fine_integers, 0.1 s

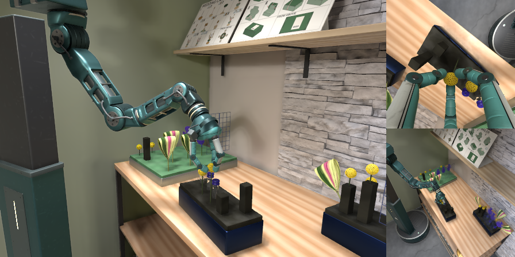R 116 -567 210, 3 -21 -98, 40 90 -18, 20, tips 0 -17 152, 15 9 151, -17 10 151. Base. Camera -569 -897 489, 85 49 -21, 50 -86 1
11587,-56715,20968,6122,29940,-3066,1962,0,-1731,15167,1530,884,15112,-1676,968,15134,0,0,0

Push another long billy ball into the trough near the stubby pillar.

11534,-56639,19054,6127,29949,-3035,442,0,-931,14767,830,84,14612,-1176,468,14834,-6,0,2
